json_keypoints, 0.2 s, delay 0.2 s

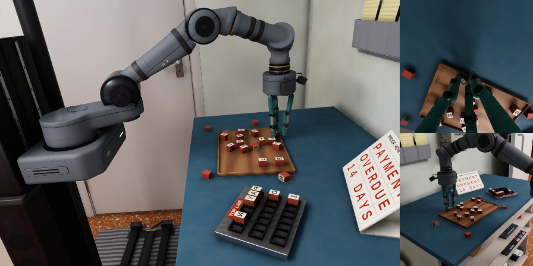R 665 165 31, 0 1 -100, 91 -41 -1, 26. Base. Camera 457 -711 424, -6 92 -39, 100 2 -9
{"arm": {"points": [665.6, 164.1, 151.3, 644.5, 174.4, 31.4, 686.1, 155.7, 31.1]}, "base": [0.0, 0.0, 0.000]}

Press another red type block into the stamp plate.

{"arm": {"points": [662.0, 151.4, 191.5, 653.0, 156.6, 71.6, 670.9, 147.8, 71.5]}}
